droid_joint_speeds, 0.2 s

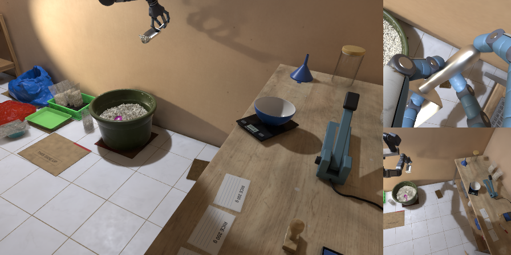R joints -73 32 69 -2 -75 91, 168 559 894, 12 41 -90, 96 -28 0, 13, tips 0 -15 146, 50 0 146, 0 14 146, -49 0 146. Torso joints 448. Base. Camera 1182 -1017 1410, -36 74 -57, 89 46 4

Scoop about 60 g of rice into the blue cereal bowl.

[0.31, 0.41, -0.43, 0.03, -0.15, -0.05, 1.00, 0.000, 0.000, 0.000, 0.000, 0.000, 0.000, 0.000, 0.000, 0.000, 0.000, 0.000, 0.000, 0.000, 0.000, 0.000, 0.00]
